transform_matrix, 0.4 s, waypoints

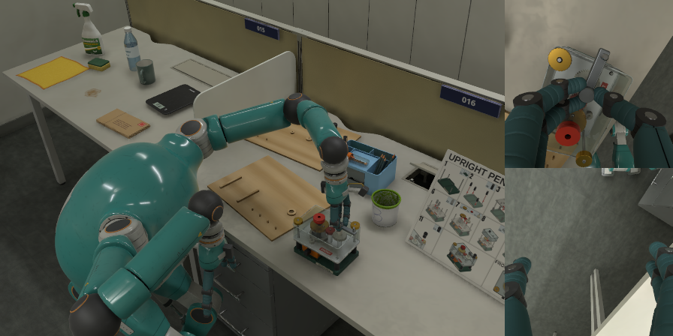R 343 -265 225, 0 0 -100, 0 100 0, 126, tips 0 -75 146, 12 74 147, -12 74 147. L 565 86 145, 10 -6 -99, -12 -99 5, 6, tips 0 12 145, 12 -11 146, -12 -10 146. Base. Camera 730 -1062 1196, -27 76 -59, 96 28 -7
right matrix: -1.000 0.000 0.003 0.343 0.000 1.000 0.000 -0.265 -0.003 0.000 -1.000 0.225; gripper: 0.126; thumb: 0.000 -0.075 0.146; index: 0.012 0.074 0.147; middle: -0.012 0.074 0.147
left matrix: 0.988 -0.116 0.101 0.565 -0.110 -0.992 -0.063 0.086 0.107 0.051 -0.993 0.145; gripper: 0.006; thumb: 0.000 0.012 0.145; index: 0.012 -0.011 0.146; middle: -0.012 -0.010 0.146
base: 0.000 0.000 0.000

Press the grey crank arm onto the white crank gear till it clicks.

left matrix: 0.988 -0.117 0.099 0.566 -0.112 -0.992 -0.060 0.086 0.105 0.048 -0.993 0.144; gripper: 0.008; thumb: 0.000 0.014 0.145; index: 0.012 -0.012 0.146; middle: -0.012 -0.012 0.146
